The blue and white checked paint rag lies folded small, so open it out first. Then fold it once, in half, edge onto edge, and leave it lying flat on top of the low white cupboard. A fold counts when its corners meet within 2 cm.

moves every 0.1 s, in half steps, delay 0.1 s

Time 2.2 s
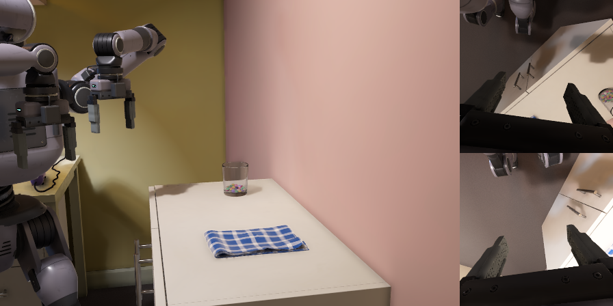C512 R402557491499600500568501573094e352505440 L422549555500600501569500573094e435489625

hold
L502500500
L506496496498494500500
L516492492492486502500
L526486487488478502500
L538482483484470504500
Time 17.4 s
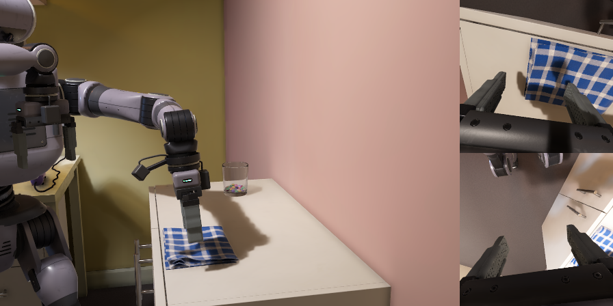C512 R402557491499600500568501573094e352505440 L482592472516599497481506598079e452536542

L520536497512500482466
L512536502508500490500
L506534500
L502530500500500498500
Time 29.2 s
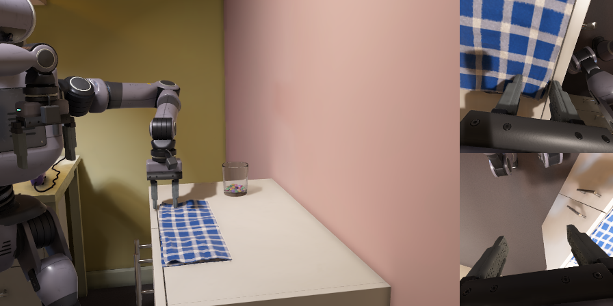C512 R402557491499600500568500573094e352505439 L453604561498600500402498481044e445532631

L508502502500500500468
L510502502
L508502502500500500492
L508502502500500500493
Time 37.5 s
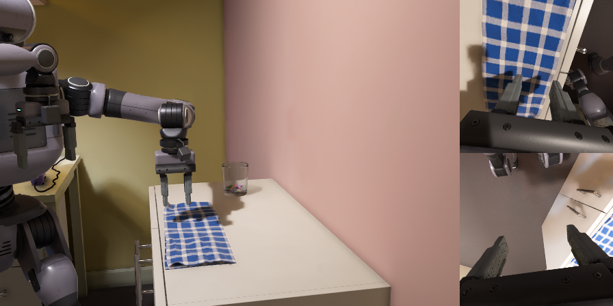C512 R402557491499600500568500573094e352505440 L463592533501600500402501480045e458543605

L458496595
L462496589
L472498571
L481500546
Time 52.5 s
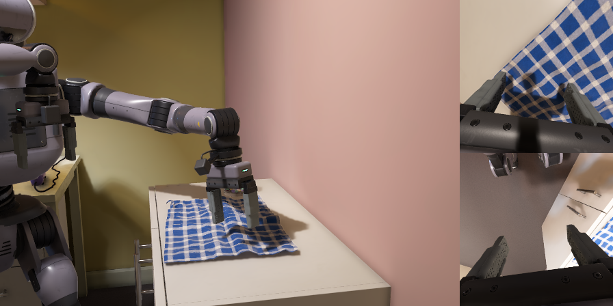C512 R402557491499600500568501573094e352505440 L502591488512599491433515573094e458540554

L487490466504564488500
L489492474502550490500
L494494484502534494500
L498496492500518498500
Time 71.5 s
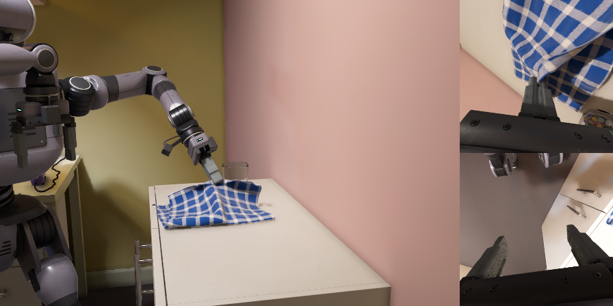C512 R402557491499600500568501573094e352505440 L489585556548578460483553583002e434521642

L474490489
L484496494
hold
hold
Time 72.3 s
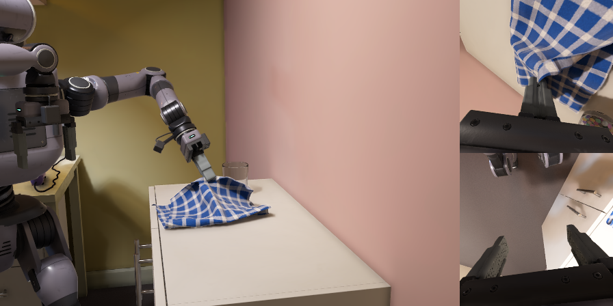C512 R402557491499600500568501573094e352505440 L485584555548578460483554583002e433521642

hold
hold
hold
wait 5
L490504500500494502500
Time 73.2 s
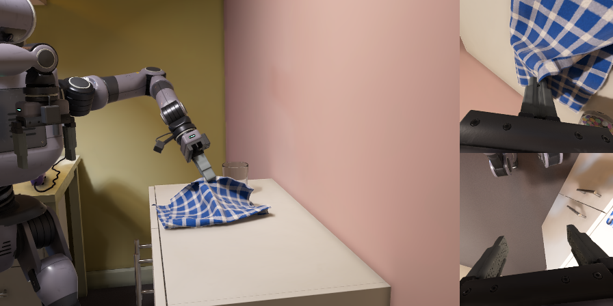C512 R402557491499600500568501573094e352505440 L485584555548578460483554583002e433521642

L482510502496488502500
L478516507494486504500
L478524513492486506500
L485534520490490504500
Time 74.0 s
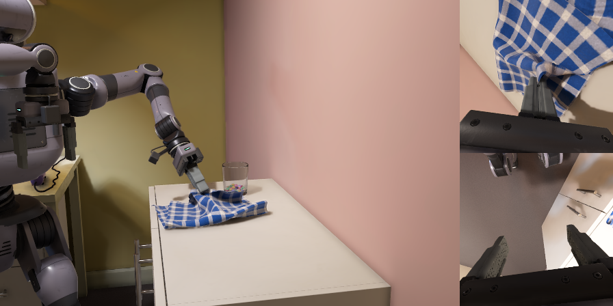C512 R402557491499600500568501573094e352505440 L480596561548574453472563572002e429519644

L502534514488504502500
L502520508
hold
L500500500
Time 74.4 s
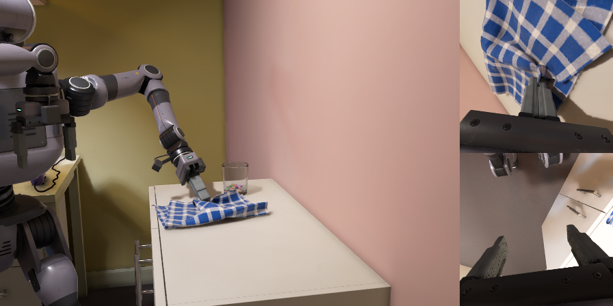C512 R402557491499600500568501573094e352505440 L480601563546572448473567569002e429520645

L500500500500502500500
hold
hold
hold
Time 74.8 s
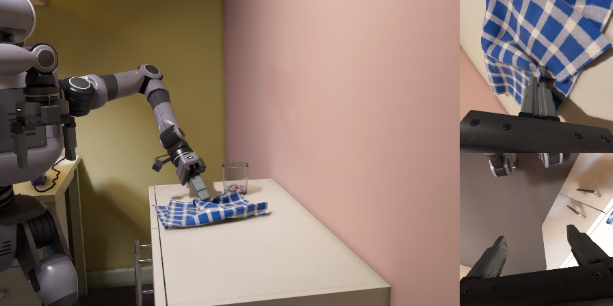C512 R402557491499600500568501573094e352505440 L480601563546572448474567570002e429520645

hold
L498498504500500500523
L496498508
L494498510
L496498512
L494496514
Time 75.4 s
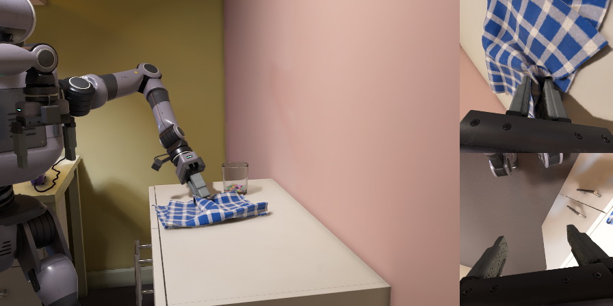C512 R402557491499600500568501573094e352505440 L479600565546572448474567570025e427518646

L494494516
L491480520
L491464520500500500540
L486442508504500502540
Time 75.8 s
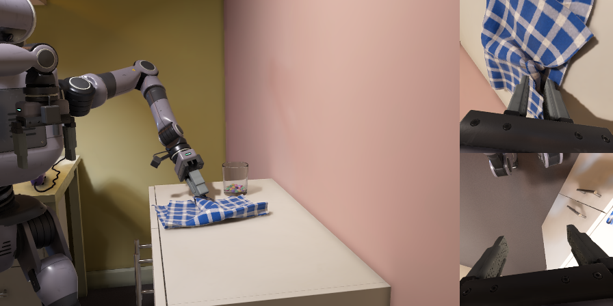C512 R402557491499600500568501573094e352505440 L478597569546572448473567570025e422513647

L484430492508502506540
L482448484518508514540e511410456
L482472484528512519533e527420443
L480484483533512521500e533444449
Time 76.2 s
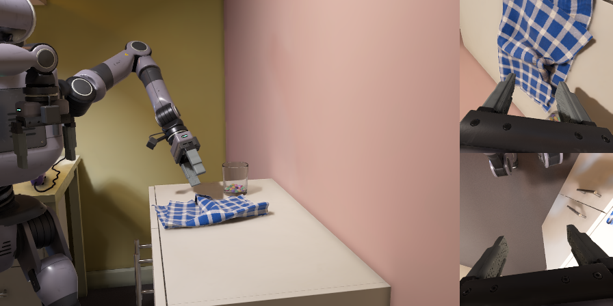C512 R402557491499600500568501573094e352506440 L474586568539580455472557577065e423495639

L471482479539514527500e537476461
L463478475543518531500e545504469
L459476473543520533500e555520467
L461476475541516531500
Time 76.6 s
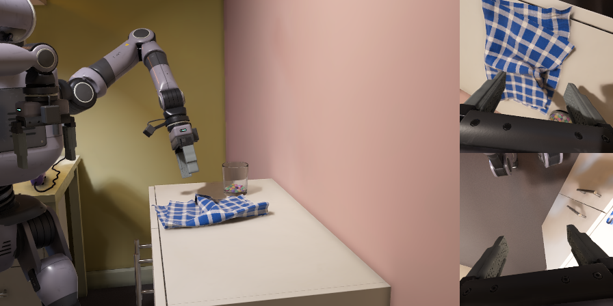C512 R402557491499600500568501573094e352505439 L468582564517596478474526593094e433493631

L472480481533512523500e553522463
L480484487524510515500e537512467
L490492492512506508500
hold
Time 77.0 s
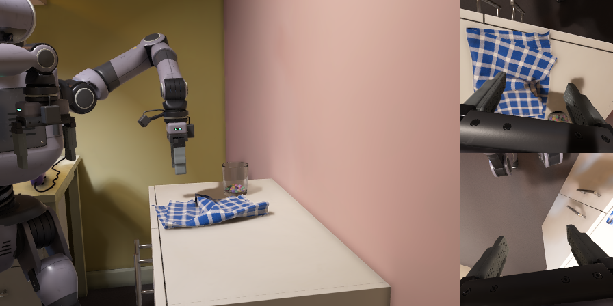C512 R402557491499600500568501573094e352506440 L462578560501600500480500598094e441496624

hold
hold
L498506502500486500460
L496512504500470500460
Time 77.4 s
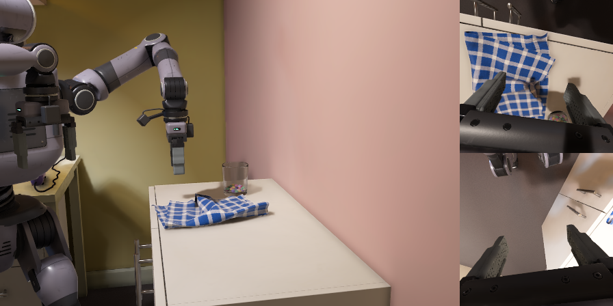C512 R402557491499600500568501573094e352506440 L462578560500600500479500598094e441495624

L494522506500452502460
L494528506500438502500
L492532508500430500500
L492534508500426500500
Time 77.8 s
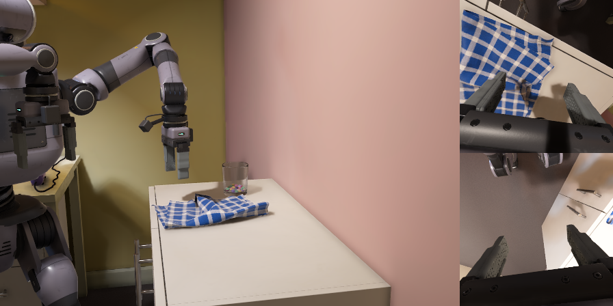C512 R402557491499600500568501573094e352506440 L461583561499600500444499583094e442495622

L492534508500424500500
L492534508500424502463e506490486
L492530508500426502500
L494528506500430500500
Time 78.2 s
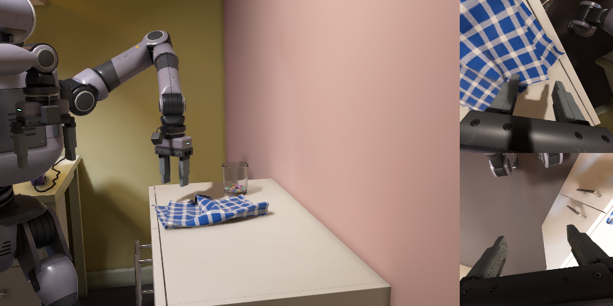C512 R402557491499600500568501573094e352505440 L459590563498600500408498540054e443493619

L496524504500444500500
L496520504500460500500
L496522504500480500500
L496526502498494500500
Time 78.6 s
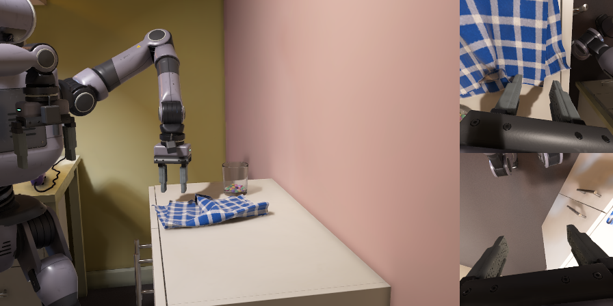C512 R402557491499600500568501573094e352505440 L458595564498600500400498504045e445494617

L498530502
L500528500500500500500
L500528500
L500526500
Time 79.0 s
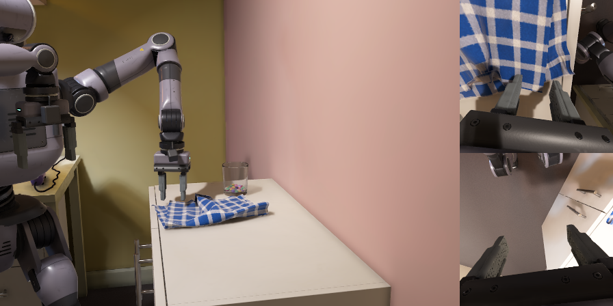C512 R402557491499600500568501573094e352505440 L457601565498600500400498503045e448497616

L500516500
hold
hold
L500500500
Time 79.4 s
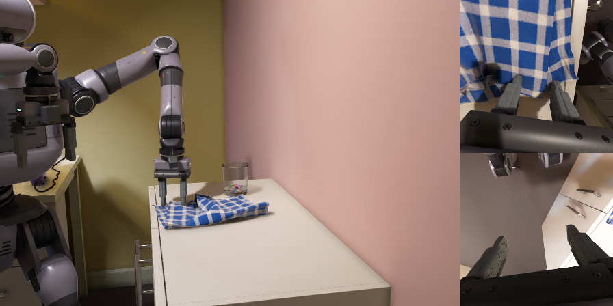C512 R402557491499600500568501573094e352505440 L457604565498600500400498503045e449498615

L500502500
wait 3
L504500500500500500490
L506500500500500500490
L508502500500500500490
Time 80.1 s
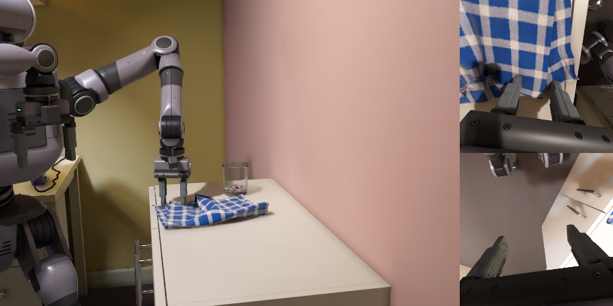C512 R402557491499600500568501573094e352505440 L458604564498600500400498503045e449499615

L508500500
L508500500500500500490
L508500500500500500490
L508500500500500500490
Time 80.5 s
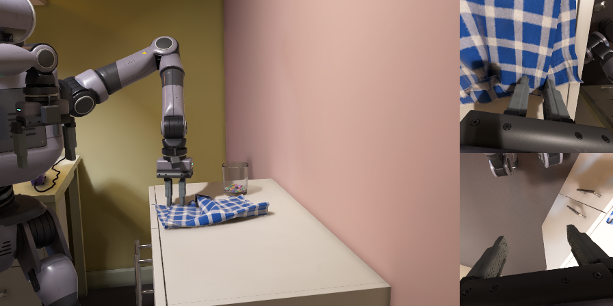C512 R402557491499600500568501573094e352505440 L459604564498600500400498503026e449499615

L508500500500500500490
L508500500500500500492
L508500500500500500492
L510502500
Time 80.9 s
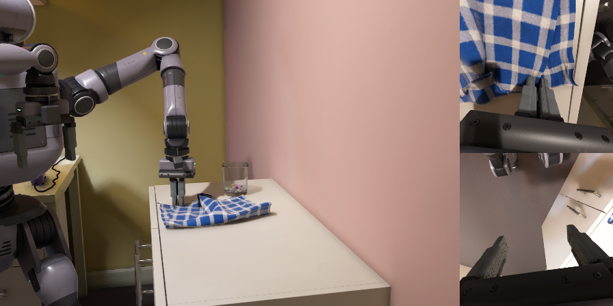C512 R402557491499600500568500573094e352505440 L461604564498600500400498503007e449499615

L508502500
L500496502
L492488502
L478470505500500500495e482474508
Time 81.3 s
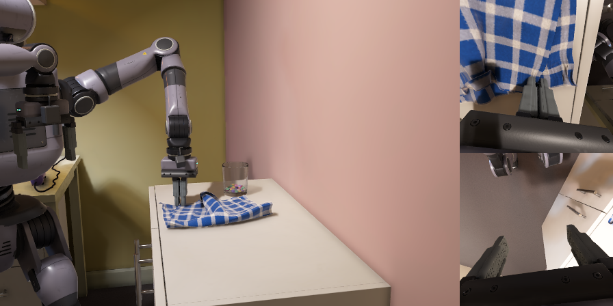C512 R402557491499600500568501573094e352506440 L462603565498600500400498503006e449499616

L468458505e474464513
L476470505
hold
L500500500
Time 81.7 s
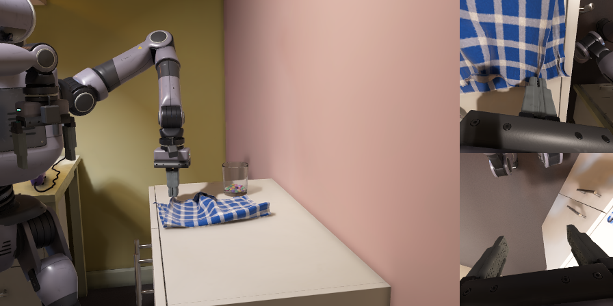C512 R402557491499600500568500573094e352505439 L457597565499600500400499503002e445494618

hold
hold
L498500496500496496500
L496498492500492492500
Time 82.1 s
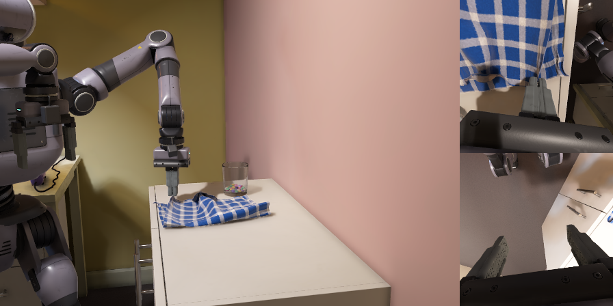C512 R402557491499600500568501573094e352505439 L457597565499600500400499502002e445494617

L492498488502488484500
L488498484503484480500
L484500480503480476500
L484500480501478474500
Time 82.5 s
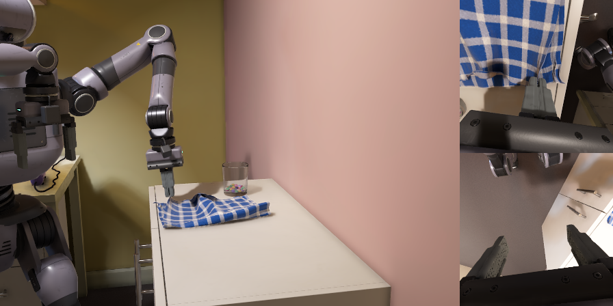C512 R402557491499600500568501573094e352505439 L455597562513599503401513491002e447490610

L484504480501478474500
L486510480503480476500
L488516482503482478500
L490520484503484478500e534538439
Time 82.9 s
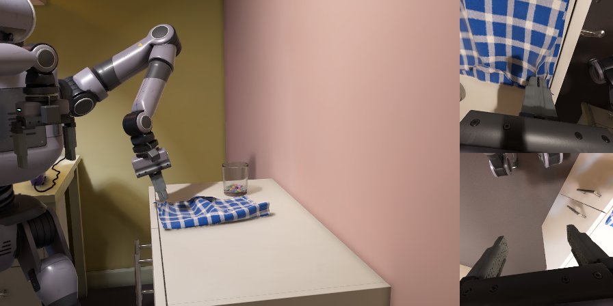C512 R402557491499600500568501573094e352505439 L452599558530595508408531478002e452492598

L494520486503486480500e531540443
L496516488504490486500e521528449
L496508494502494492500
L498502498
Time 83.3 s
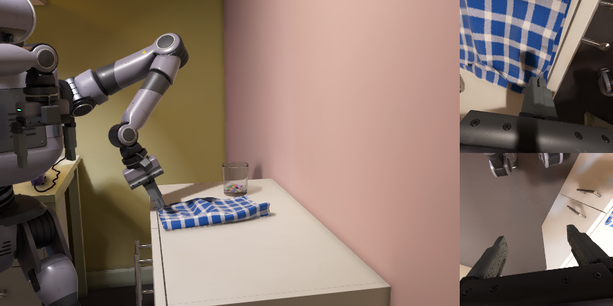C512 R402557491499600500568501573094e352505440 L450602556540591513414542472002e457499588

hold
hold
L500496510498500506500
L496494518496502512523
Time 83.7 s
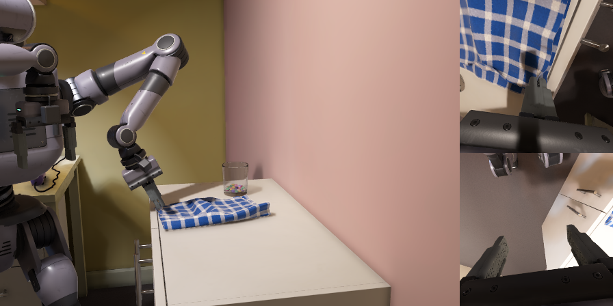C512 R402557491499600500568500573094e352505440 L450602556539591513413541472002e457498590

L494500518496502512500
L492508512496502512500
L492508506496500512500
L490504500496500510500
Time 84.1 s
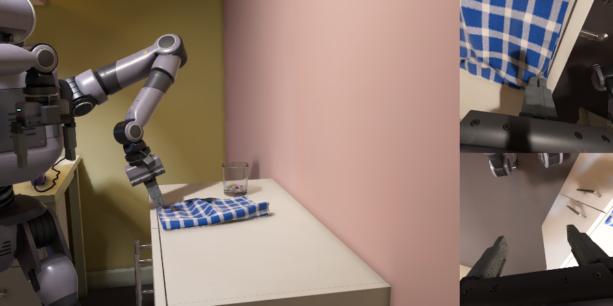C512 R402557491499600500568501573094e352506439 L449602559530595509409531472025e455499599

L486502496496500512500
L484500494496500516500
L482486492495502522500
L484468490493506528540
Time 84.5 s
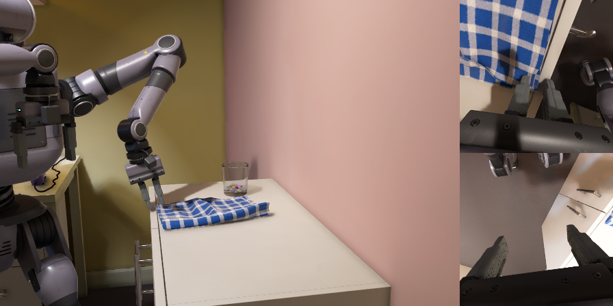C512 R402557491499600500568501573094e352505440 L445602558518598506406519472025e454498604

L512446486495518524540
L542434481496534518539
L561436476498546514500
L567446478500550512500
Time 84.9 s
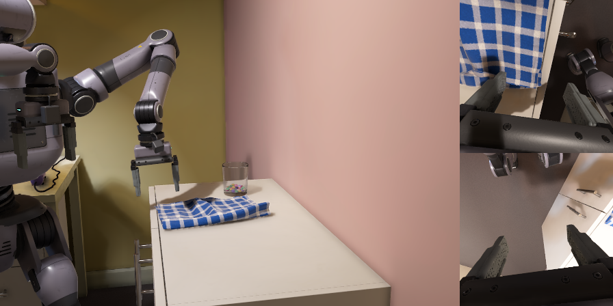C512 R402557491499600500568501573094e352506439 L452589554504600501400504492094e447494613

L556462483500540508500
L538474489500528504500
L518488494500516502500
L506496498
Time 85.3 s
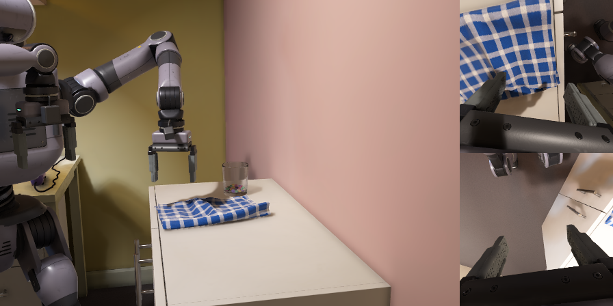C512 R402557491499600500568501573094e352505440 L461583551500600500401500514094e447495614

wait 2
L500500500
hold
L510502498500498498476
L526502493498494498500
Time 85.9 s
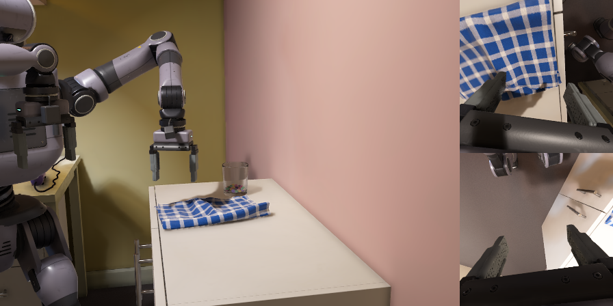C512 R402557491499600500568501573094e352505440 L461583551500600500401500515094e448495614

L546504489494486500500
L566506484490480500500
L584506480488476498500
L591506478488474498500
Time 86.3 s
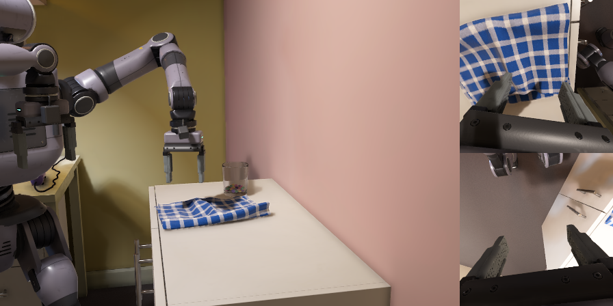C512 R402557491499600500568501573094e352505440 L473584548500600495400501503070e450497611

L593506476488474498500
L595508476488474496500
L593508478488474496500
L588506480488474498500
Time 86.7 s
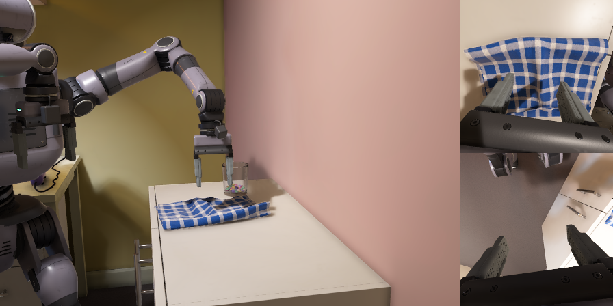C512 R402557491499600500568501573094e352505440 L493586543503599487401501483070e455501604

L572504482490480498500
L554502487492486498500
L532502491494490498500
hold
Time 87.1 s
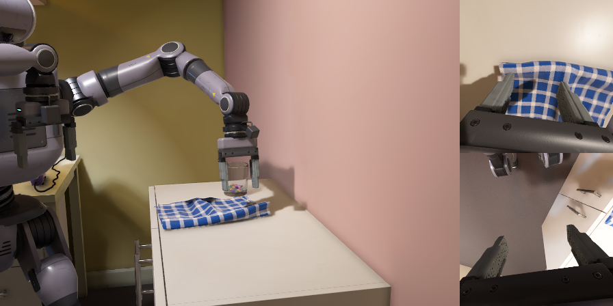C512 R402557491499600500568501573094e352505440 L507586540506598481405500470070e458504598

L502500500
hold
hold
hold
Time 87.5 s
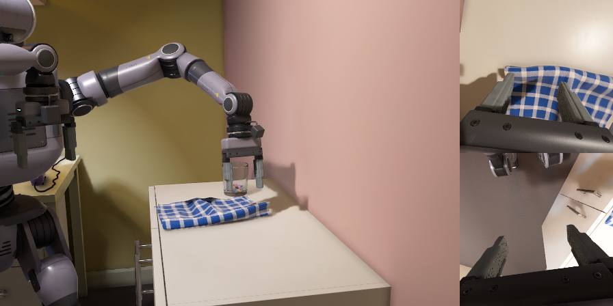C512 R402557491499600500568501573094e352505440 L508587540507598480405500469070e458504598

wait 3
L494514500500500500524
L490526498
L488534498
L490532496
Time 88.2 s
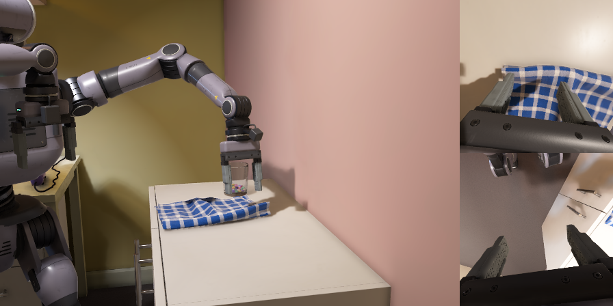C512 R402557491499600500568501573094e352505440 L506590540507598480405500469070e458505598

L494536492
L498538486
L500536484
L502534486
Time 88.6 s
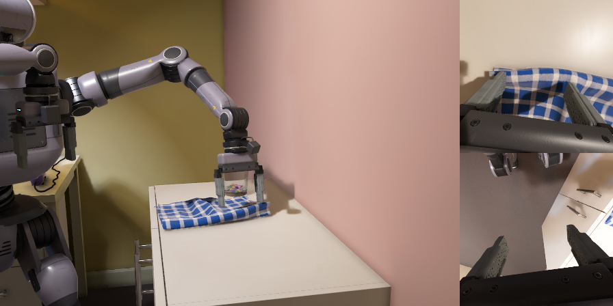C512 R402557491499600500568501573094e352505440 L505598538507598480405500469094e460508594

L502530490
L502526492
L502516496
L500506500
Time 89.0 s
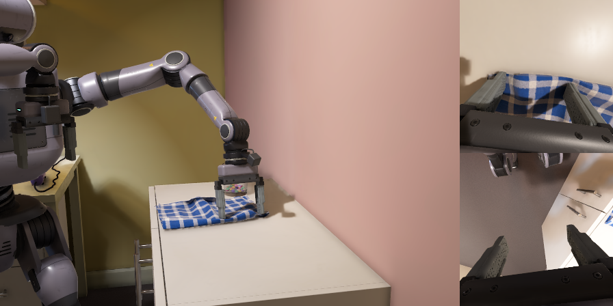C512 R402557491499600500568501573094e352505440 L506604536507598480405500469094e461510591

hold
hold
hold
L502502492500502500500
L505502480498504500500
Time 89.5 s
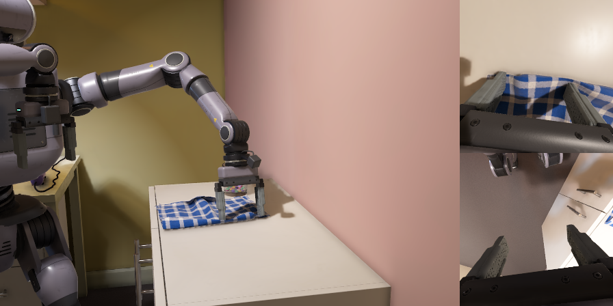C512 R402557491499600500568501573094e352505440 L506604535507598480405500469094e461511591

L507502470498506500500
L509500468496508500500
L509498466496508500500
L509498466496508498500
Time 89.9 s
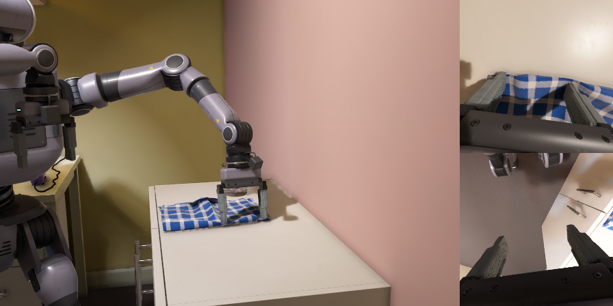C512 R402557491499600500568501573094e352505440 L507604529506597478403500474094e462512585

L509498468496506498500
L507498472496506500500
L505498480
hold
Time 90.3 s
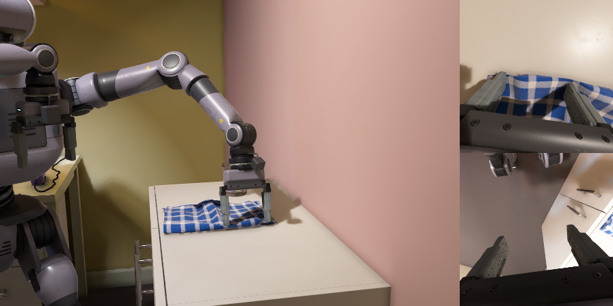C512 R402557491499600500568501573094e352505440 L509604523505597475402500478094e461510576

hold
L500482502
L498462504500502498500
L494444514502506498500
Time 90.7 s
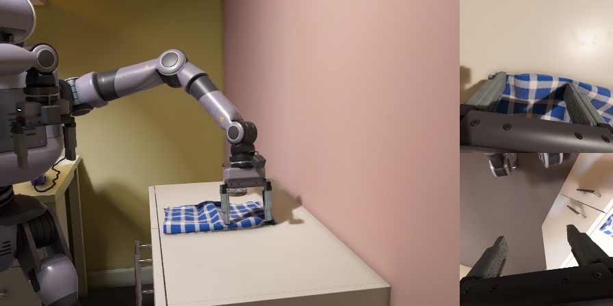C512 R402557491499600500568501573094e352505440 L509600523506597475402500479094e461508577

L489438526504514498500
L481448540512530498500
L475464553518546498500
L472474561520552497500
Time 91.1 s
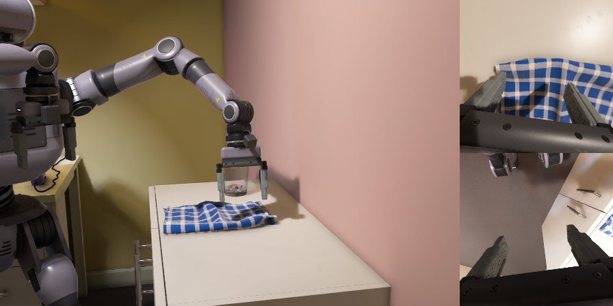C512 R402557491499600500568501573094e352506440 L505589531503598481400503500094e458500585

L472478565522554497500
L472478563522552497500
L475482557520548499500
L481486546514538500500
